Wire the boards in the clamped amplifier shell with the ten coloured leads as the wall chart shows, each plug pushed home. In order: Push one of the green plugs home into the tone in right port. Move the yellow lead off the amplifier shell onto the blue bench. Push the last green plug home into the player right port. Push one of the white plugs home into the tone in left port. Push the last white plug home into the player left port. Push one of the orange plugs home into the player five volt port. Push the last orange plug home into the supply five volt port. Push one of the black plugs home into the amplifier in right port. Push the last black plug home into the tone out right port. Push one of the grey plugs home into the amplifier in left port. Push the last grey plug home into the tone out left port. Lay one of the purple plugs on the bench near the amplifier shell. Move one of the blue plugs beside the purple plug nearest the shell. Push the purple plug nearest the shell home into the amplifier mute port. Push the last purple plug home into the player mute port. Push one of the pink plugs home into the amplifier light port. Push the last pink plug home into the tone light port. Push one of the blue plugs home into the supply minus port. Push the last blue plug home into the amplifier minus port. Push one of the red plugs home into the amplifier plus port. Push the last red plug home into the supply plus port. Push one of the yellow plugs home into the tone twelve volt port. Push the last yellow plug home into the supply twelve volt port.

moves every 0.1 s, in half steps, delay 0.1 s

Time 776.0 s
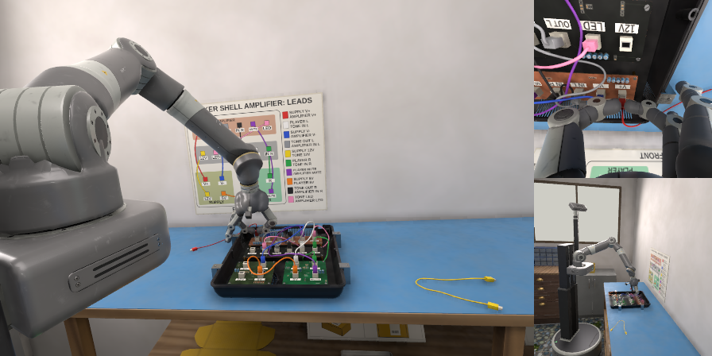C511 R480593494501596527401498512004t500485659i530595676m500512661r470594676e419461432

R499506502467500503500
R500508500471500503500
R501510498478500501500
R501510498487500500500
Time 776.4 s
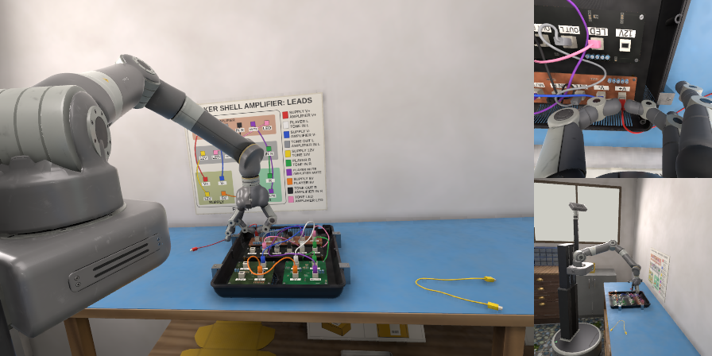C511 R480593495500600507401499512004t500485659i530595676m500512661r470594676e419470435

hold
hold
R501512496t500514491m500478486r500501500
R500514494t500518489m500473482
